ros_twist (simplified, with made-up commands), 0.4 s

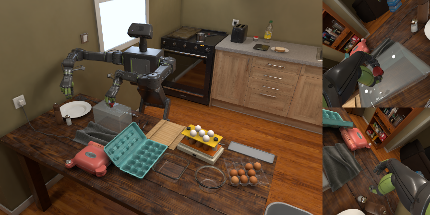R 522 -350 1053, 0 0 -100, 95 30 0, 42, tips 15 18 125, 24 75 126, 7 75 126, -10 41 66, -22 40 59. L 388 -118 958, 0 1 -100, -96 28 0, 27, tips 15 -26 124, 24 -67 125, 6 -68 125, -10 -40 59, -21 -39 54. Base. Camera 1808 750 1910, -81 -27 -52, -32 95 1

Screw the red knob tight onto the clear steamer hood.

right_twist: {linear: {x: 0.000, y: 0.000, z: 0.000}, angular: {x: 0.00, y: 0.00, z: 0.00}}
right_gripper: {position: 0.042}
right_thumb: {thumb_x: 0.000, thumb_y: 0.000, thumb_z: 0.000}
right_index: {index_x: 0.000, index_y: 0.000, index_z: 0.000}
right_middle: {middle_x: 0.000, middle_y: 0.000, middle_z: 0.000}
right_ring: {ring_x: 0.000, ring_y: 0.000, ring_z: 0.000}
right_little: {little_x: 0.000, little_y: 0.000, little_z: 0.000}
left_twist: {linear: {x: -0.003, y: -0.002, z: -0.002}, angular: {x: -0.02, y: 0.00, z: -1.78}}
left_gripper: {position: 0.011}
left_thumb: {thumb_x: 0.003, thumb_y: -0.010, thumb_z: -0.003}
left_index: {index_x: -0.001, index_y: 0.004, index_z: -0.001}
left_middle: {middle_x: -0.001, middle_y: 0.003, middle_z: -0.001}
left_ring: {ring_x: -0.001, ring_y: -0.003, ring_z: -0.005}
left_little: {little_x: 0.000, little_y: -0.003, little_z: -0.003}
cmd_vel: {linear: {x: 0.000, y: 0.000}, angular: {z: 0.000}}
